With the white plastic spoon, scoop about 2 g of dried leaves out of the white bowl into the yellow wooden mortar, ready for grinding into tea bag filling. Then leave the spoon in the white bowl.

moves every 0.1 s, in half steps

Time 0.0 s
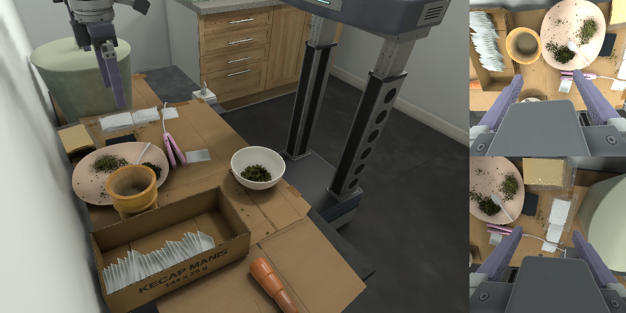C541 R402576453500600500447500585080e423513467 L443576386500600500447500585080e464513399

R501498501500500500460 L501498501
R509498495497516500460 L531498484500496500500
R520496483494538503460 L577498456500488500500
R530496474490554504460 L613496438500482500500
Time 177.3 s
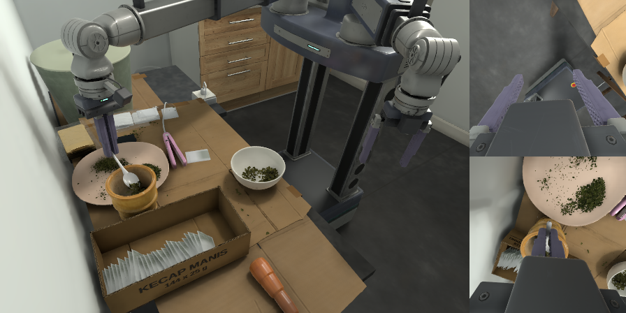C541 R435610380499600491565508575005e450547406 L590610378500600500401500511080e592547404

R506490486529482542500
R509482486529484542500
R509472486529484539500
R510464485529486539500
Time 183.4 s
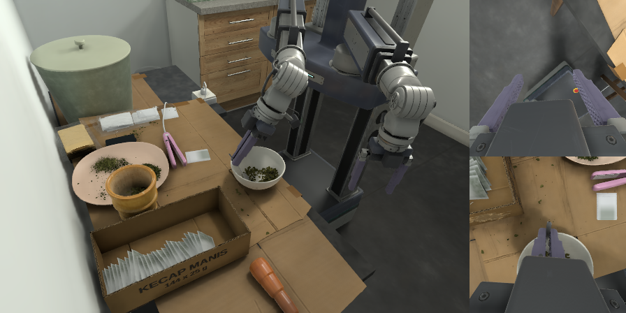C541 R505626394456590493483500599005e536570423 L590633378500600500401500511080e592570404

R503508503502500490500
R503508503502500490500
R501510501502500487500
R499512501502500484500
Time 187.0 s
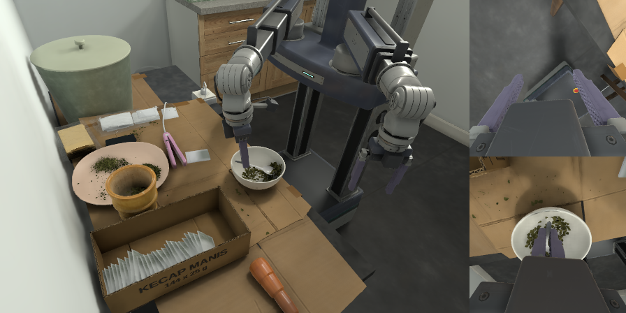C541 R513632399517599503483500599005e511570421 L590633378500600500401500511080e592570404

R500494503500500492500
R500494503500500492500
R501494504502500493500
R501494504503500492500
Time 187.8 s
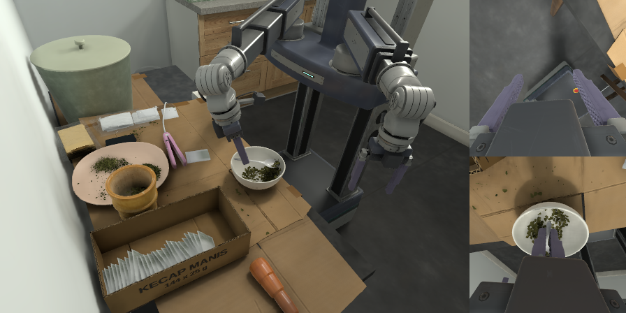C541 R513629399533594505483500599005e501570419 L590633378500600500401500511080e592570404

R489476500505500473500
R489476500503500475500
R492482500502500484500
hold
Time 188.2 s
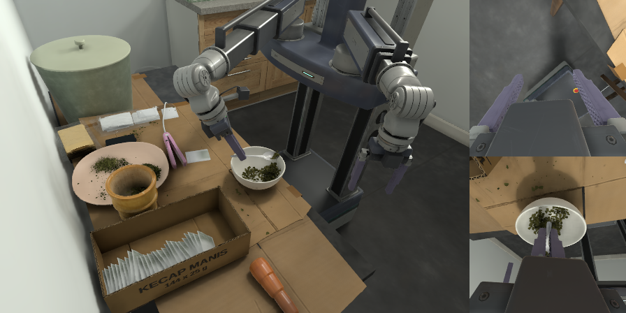C541 R511625399548588508483501599005e492570417 L590633378500600500401500511080e592570404

hold
hold
R499494501 L499494501
R499484501e499486499 L499484501e500486497
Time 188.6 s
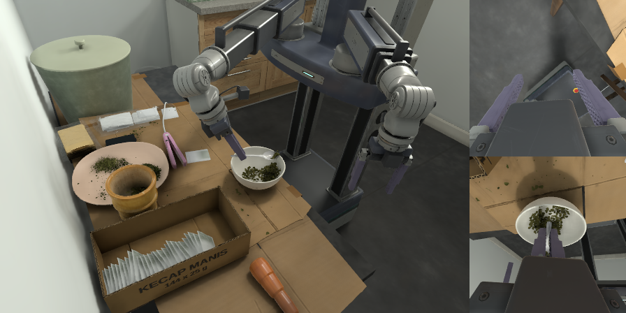C541 R511625399548588508483500599005e491570417 L590633378500600500401500511080e592570404

R499468501e499470499 L499468501e500470497
R499452501e496460499 L500452500e500460497
R500440503e492452497 L500438500e500452497
R500438503e492452497 L499436501e501452499
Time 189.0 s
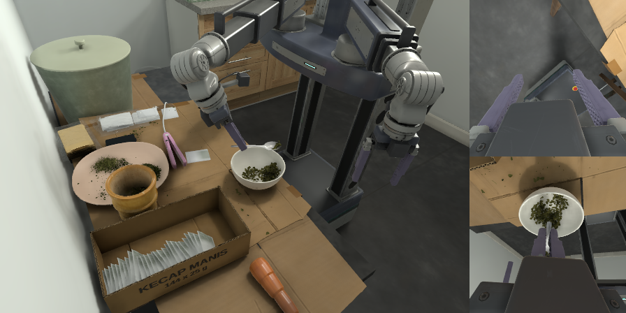C541 R511616399549587508483500599005e491562417 L590624378500600500401500511080e592562403

R499440501e494454497 L500438503e500454500
R499442501500500503500e497454497 L500438503e500454500
R499442501e497454497 L499438501e499454499
R499448501e503454500 L499444501e499454499
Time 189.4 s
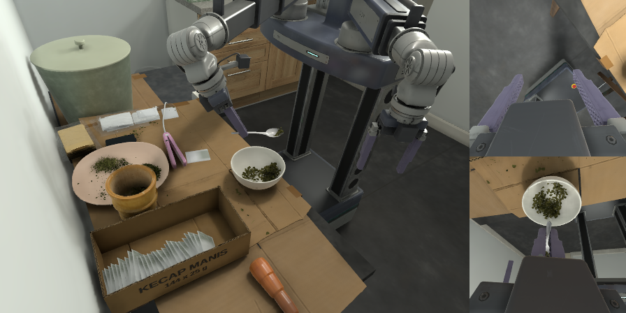C541 R511607399549587508483500599005e490552417 L590615378500600500401500511080e592552404

R499462501e507460502 L499458501e500460497
hold
hold
hold
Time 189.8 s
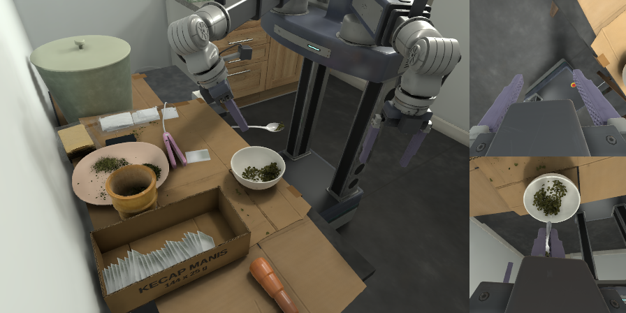C541 R511602399548588508483500599005e491547417 L590610378500600500401500511080e592547403

hold
hold
R490498501500504500500
R476498498500508500500
R453498495500516500500
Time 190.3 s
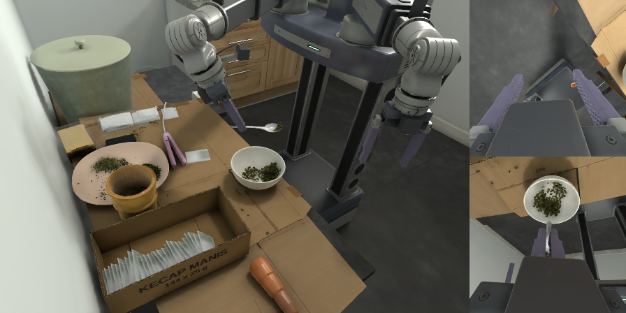C541 R509602399548588507485500599005e489547417 L590610378500600500401500511080e592547403

R434498492500522500500
R415500490500528503500
R405500488500532503500
R404500490500534503500
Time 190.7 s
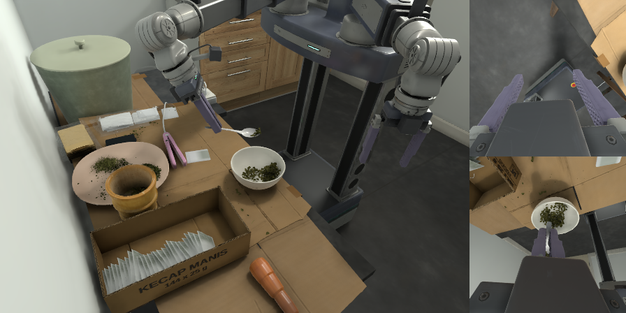C541 R492603396548588498505500600005e475547419 L590610378500600500401500511080e592547403

R405500488500534503500
R405500488500536503500
R407500487500536503500
R410500487500534503500
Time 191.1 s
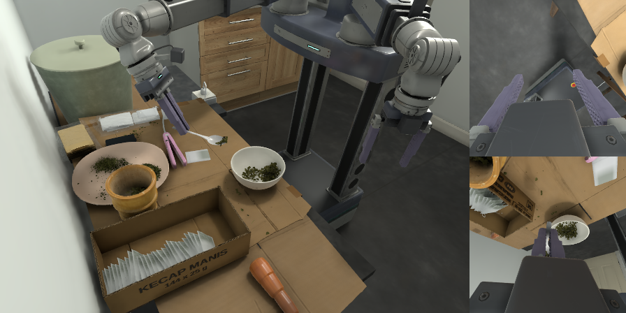C541 R473603393544589486530500595005e460547422 L590610378500600500401500511080e592547403

R414500486501534501500
R415500484500534503500
R415500484500534503500
R415498484500536503500
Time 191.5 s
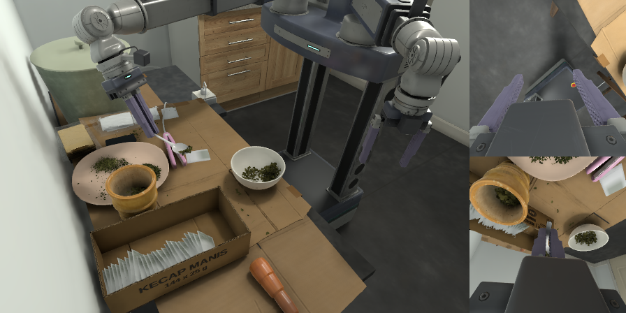C541 R458603390540589478549500587005e447547424 L589610378500600500401500511080e592547403

R418498481500536503500
R421498482500534503500
R427498482501532501500
R442498486501526501500
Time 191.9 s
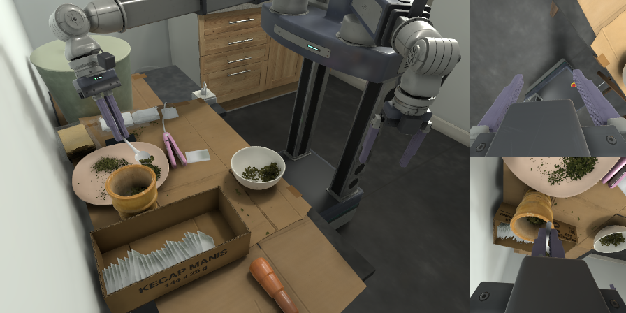C541 R439604386531590469571500570005e436547424 L589610378500600500401500511080e592547403

R463500491501516504500
R483510494507504513500
R495520491517494523500
R502524487523488530500
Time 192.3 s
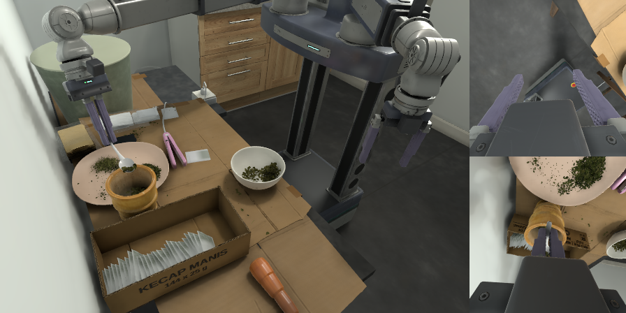C541 R434606384522593472574502567005e437547420 L589610378500600500401500511080e592547403

R503522486526486536500
R503516486526484539500
R505508485528482540500
R506498486528482540500
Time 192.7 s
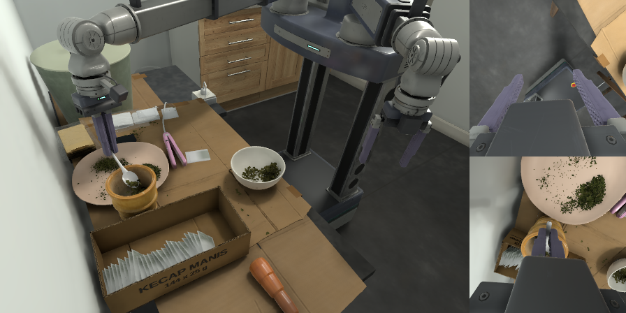C541 R435610380499600491565507575005e450547406 L589610378500600500401500511080e592547403

R507490485529482542500
R509480486529484542500
R509472486529484539500
R510464485529486539500
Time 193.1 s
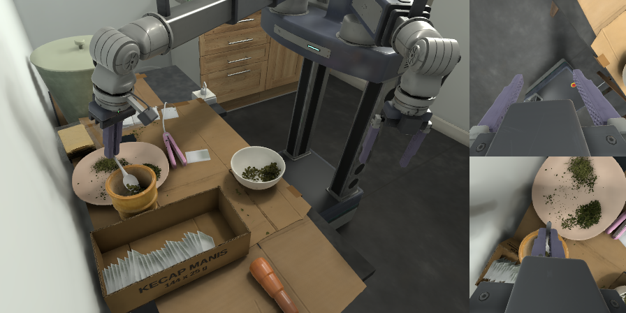C541 R437607377470595510553508584005e467547393 L590610378500600500401500511080e592547403

R513454485528486540500
R517446483526486542500
R520438483526484542500
R523430483525484543500
